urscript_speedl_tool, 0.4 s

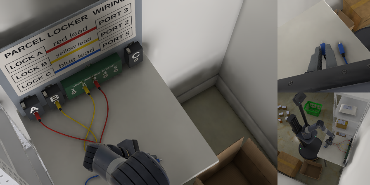R 30 1293 361, 69 70 15, 22 -1 -97, 11. Camera 2192, -1 91 42, 100 1 0

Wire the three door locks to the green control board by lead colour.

speedl(in_tool([0.008, -0.001, -0.008, 0.01, -0.01, -0.01]), a=5)
rq_move(255)
